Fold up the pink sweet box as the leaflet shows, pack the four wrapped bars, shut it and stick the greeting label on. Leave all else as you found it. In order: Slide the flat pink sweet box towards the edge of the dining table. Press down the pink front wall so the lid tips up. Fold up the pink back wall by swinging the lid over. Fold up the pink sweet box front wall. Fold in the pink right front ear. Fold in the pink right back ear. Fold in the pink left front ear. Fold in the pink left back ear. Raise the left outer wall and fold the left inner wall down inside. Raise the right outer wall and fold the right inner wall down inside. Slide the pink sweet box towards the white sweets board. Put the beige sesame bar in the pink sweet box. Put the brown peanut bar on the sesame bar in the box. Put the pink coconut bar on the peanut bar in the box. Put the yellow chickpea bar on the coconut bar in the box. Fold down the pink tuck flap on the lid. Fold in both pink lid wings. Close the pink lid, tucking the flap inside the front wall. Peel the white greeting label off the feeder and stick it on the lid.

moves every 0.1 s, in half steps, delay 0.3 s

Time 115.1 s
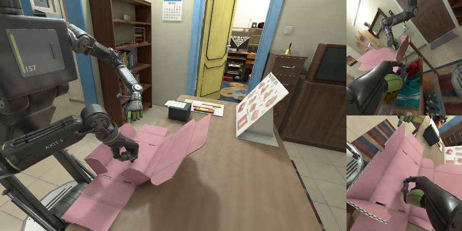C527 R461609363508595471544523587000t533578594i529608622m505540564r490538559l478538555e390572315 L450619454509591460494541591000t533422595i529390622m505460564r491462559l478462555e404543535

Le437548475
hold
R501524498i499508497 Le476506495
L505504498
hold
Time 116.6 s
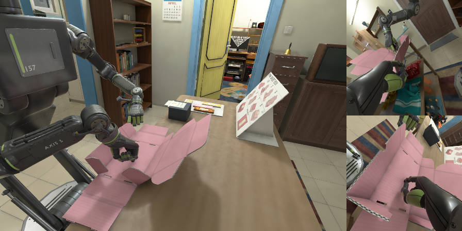C527 R461609363508595471545523587000t533578594i528612621m505540564r490538559l478538555e390572316 L454619442505592461495539592000t533422595i529390622m505460564r491462559l478462555e396562525

Ri501504498 L548484446508510502500i499499499
Ri502502499 L536488433509516500500
Ri503501499 L523492429510520498500
R498526499i503500500 L504494435512522499500i499498499
R498526499i503499500 L490496444513524500500
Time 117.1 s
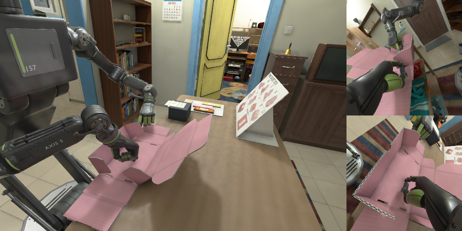C527 R461609363508595471545523586000t533578594i527615619m505540564r490538559l478538555e390572316 L468613433499594466502534594000t533422595i529392622m505460564r491462559l478462555e415566517

L481498454513524497500
Ri503499501 L474502462513522496500
Ri503499501 L469506473513516497500
Ri503498501 L469508482510512498500i501499500
Ri503497501 L480506490
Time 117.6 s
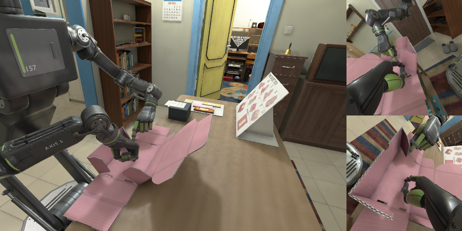C527 R461609363509595471545522586000t533578594i528614619m505540564r490538559l478538555e390572316 L466611418495597478523523595000t533422595i528391621m505460564r491462559l478462555e428569505

Ri503496502 L500504496i501499500
Ri503495502 L537496498497492501500i501498500
L570484504495482502500i501498500
R497526496i504494502 L583476535498468495500
L579474569506458488500i500501500
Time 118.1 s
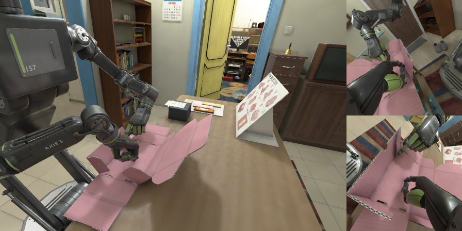C527 R461609364509595471545522586000t533578594i528614620m505540564r490538559l478538555e390572316 L461612415494598483529518594000t533422595i528390621m505460564r491462559l478462555e430570502

Ri503494502 L563486584510454485500i500502500
Ri503493502 L549500581508454484500
Ri503493502 L543508575508456484500
Ri503492503 L543510565510458485500
R495528493 L553516532506462488500
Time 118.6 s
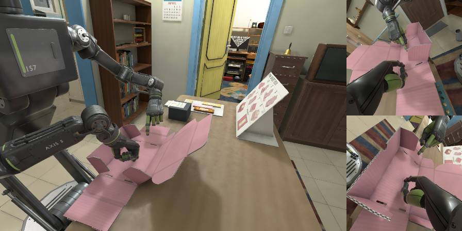C527 R462609364509595472545522586000t533578594i529613620m505540564r490538559l478538555e390572316 L479606427506599485502514599000t533422595i529390621m505460564r491462559l478462555e429564510

Ri503492503 L563522496505468491500
Ri503491503 L568524476504472493500
L566526471502476496500
L552528464490500506500
Ri502490503 L532526458478526516500
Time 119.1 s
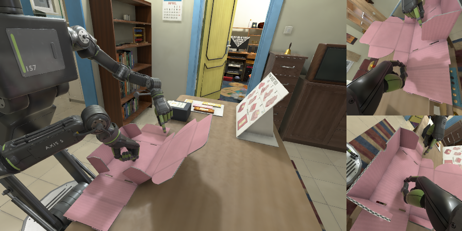C527 R462609364509595472546521586000t533578594i529612621m505540564r490538559l478538555e390572316 L493610439522598497465510593000t533422595i529390621m505460564r491462559l478462555e424563515

L507516468473540522500
R495530493 L482506482476542521500
L459492493482534513500i504493498
R493530492487500507500i502495501 L444482496491522504500
R493528492i502496501 L437480488496516500500
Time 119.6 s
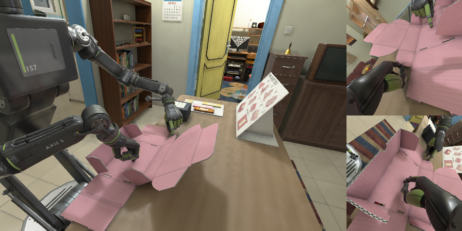C527 R462609364509596472545521587000t533578594i529607622m505540564r490538559l478538555e390572316 L502614433510598482474520595000t533422595i525396623m505460564r491462559l478462555e433567504

L441484475496512500500i505495498
L458484454496510500500i504496498
Ri503495502 L473486435493510501500i504497498
Ri503496502 L483494431
Ri503497501 L493506438i501499499
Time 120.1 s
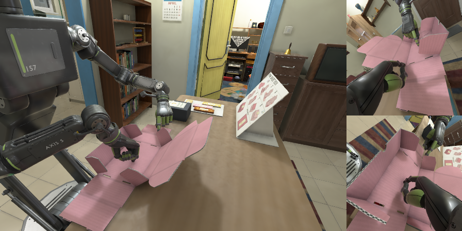C527 R462609364509595471546522586000t533578594i529607622m505540564r490538559l478538555e390572316 L488609429503596472489528595000t533422595i529389621m505460564r491462559l478462555e429566508

Ri503498501 L505516446502502501500
Ri503499501 L512522454504500500500i499499500
Ri503499501 L515524461507496499500
Ri503499500 L516524468507494499500i498499500
L512518481504494500500i498501501
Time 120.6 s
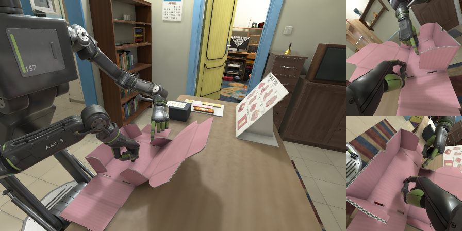C527 R462609364509595471546522586000t533578594i529608622m505540564r490538559l478538555e390572316 L485609413502595470493530595000t533422595i532388620m505460564r491462559l478462555e432570500

Ri503499500 L504506496504498500500i498502501
R496528496i503500500 L485478508520506497500
L466454514536512491500i499502501
L454452506546516485500i499502501
L450462493549516482500
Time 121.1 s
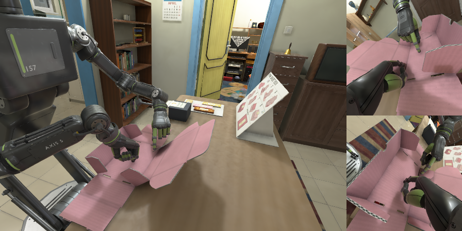C527 R462609364509595471546522586000t533578594i529608622m505540564r490538559l478538555e390572316 L486612408503597477490524597000t533422595i529388621m505460564r491462559l478462555e435572494

Ri503501500 L450470484551516479500
L454472481548514480500
L472484488530508489500i501500500
Ri503501499 L494496495511502496500
Ri503502499
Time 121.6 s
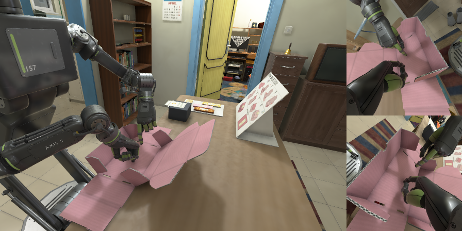C527 R462609364509595471546522586000t533578594i529609622m505540564r490538559l478538555e390572316 L475601410516598514504486599000t533422595i528391622m505460564r491462559l478462555e444565493

Ri502501499
hold
hold
L504504500
hold
hold
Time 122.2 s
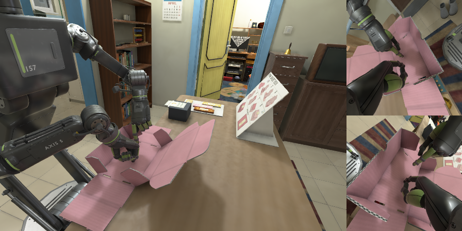C527 R461609363509595471545522586000t533578594i529610621m505540564r490538559l478538555e390572316 L471598408522594526506472596000t533422595i529391622m505460564r491462559l478462555e447564487

L504504500
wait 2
R496498498 L518468540489492512500
R497468496 L530438582477482524500
R497438487495496502500 L532450613469462536500
R491428473500494500500i499499501 L525484623467446544500
R488428462504494500500i498499501 L523498624468436546500
R490432461504492500500 L520500615468436545500
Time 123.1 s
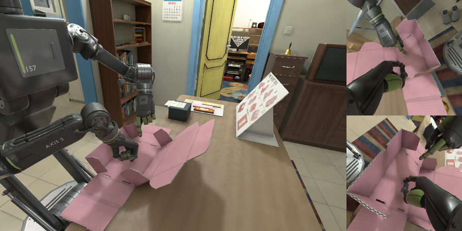C527 R461608363507595469545524586000t533578594i530611621m505540564r490538559l478538555e392571315 L473594414516596522503478597000t533422595i529391622m505460564r491462559l478462555e445560497

R505446469504490497500i499500500 L511504593469438538500
R519462476504488497500 L502510571472440533500e424434578
R524472479504486497500 L499514555473442531500
R523474480502486496500 L502514548474444529500
R523474480502488496500 L502510544475446528500e433468535
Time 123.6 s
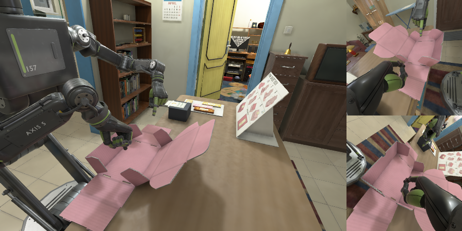C527 R459587355510595472539522589000t533578594i529610622m505540564r490538559l478538555e392564308 L476589446473595483452502588000t533422595i529391622m505460564r491462559l478462555e426549524

R522478482501488498500 L499508538478452525500e425504520
R514488489 L500508522488472514500e444514510
L502508505497490505500
L504506497
hold
